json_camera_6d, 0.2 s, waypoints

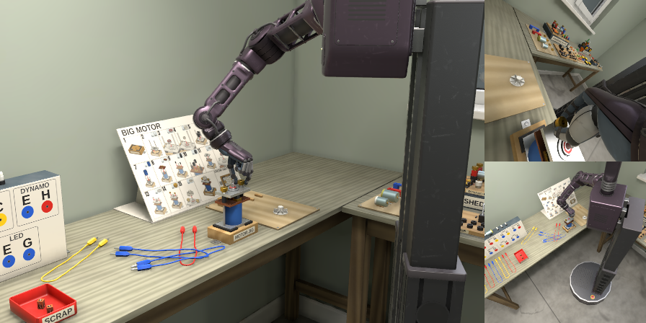R -3 53 1516, 0 97 24, 99 3 -14, 7, tips 13 26 104, 13 53 105, 6 38 53, -9 36 47, -18 35 42. Base. Camera 599, 0 -97 -26
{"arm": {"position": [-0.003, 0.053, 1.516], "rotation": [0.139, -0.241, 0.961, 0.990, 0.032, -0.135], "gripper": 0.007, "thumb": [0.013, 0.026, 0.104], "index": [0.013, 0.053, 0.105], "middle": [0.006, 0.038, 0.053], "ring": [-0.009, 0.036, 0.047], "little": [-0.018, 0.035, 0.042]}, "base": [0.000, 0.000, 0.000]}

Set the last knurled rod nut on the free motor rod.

{"arm": {"position": [-0.003, 0.054, 1.516], "rotation": [0.622, -0.185, 0.761, 0.783, 0.157, -0.602], "gripper": 0.000, "thumb": [0.015, 0.038, 0.100], "index": [0.015, 0.042, 0.102], "middle": [0.006, 0.038, 0.053], "ring": [-0.009, 0.036, 0.047], "little": [-0.018, 0.035, 0.042]}, "base": [0.000, 0.000, 0.000]}
